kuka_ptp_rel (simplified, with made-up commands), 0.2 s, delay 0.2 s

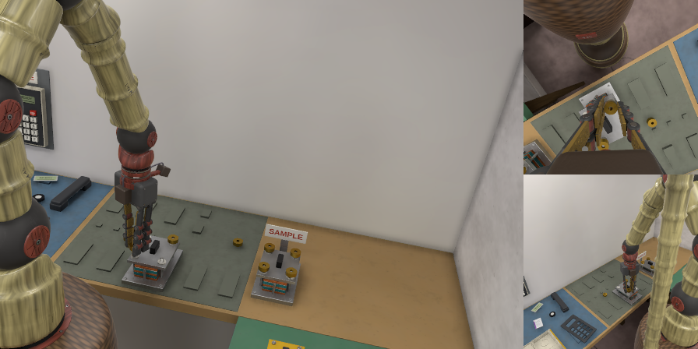R joints -8 -7 40 120 -1 28 -166, 386 51 98, 0 -1 -100, 9 100 -1, 26. Torso joints 206. Base. Camera -430 -691 883, 78 41 -47, 52 -85 12

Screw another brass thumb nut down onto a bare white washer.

PTP_REL {A1 -0.05, A2 0.43, A3 0.43, A4 -0.14, A5 -0.02, A6 -0.72, A7 0.07}
GRIP(22.1)
